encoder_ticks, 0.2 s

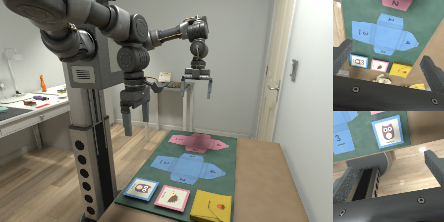R joints 118 53 -121 137 -73 6 -9, 377 -332 272, 0 0 -100, 0 -100 0, 110. L joints 104 15 -102 104 -64 11 93, 489 27 292, 0 -25 -97, 100 0 -1, 110. Torso joints 835. Base. Camera 673 -869 521, -33 89 -32, 94 34 -1
3389,2647,675,3612,1223,2112,1947,110,3235,2214,886,3236,1325,2177,3102,110,835,0,0,2048

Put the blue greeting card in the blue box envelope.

3397,2648,677,3614,1220,2120,1948,110,3239,2215,890,3237,1322,2181,3104,110,811,0,0,2048
